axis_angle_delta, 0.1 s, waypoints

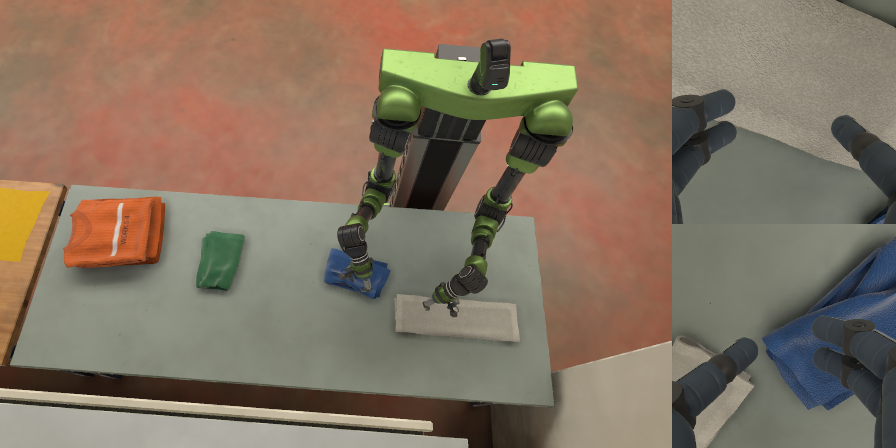R 464 -271 963, 20 0 -98, -74 -65 -15, 36, tips 0 -26 145, 12 27 146, -12 27 146. L 495 35 887, 10 1 -100, 30 -95 2, 64, tips 0 41 145, 12 -40 147, -12 -40 147. Base. Camera 961 -328 2599, -40 -3 -91, -10 99 2

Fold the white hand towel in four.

right position: 0.3 -3.0 1.0; rotation: -0.09 0.96 0.27 2.8; gripper: 3.2; thumb: 0.0 0.1 0.0; index: 0.0 -0.3 0.0; middle: 0.0 -0.3 0.0
left position: 1.5 -4.9 -1.0; rotation: 0.00 0.01 -1.00 7.5; gripper: 6.2; thumb: 0.0 -0.1 0.0; middle: 0.0 0.0 0.0
base: 0.0 0.0 0.0
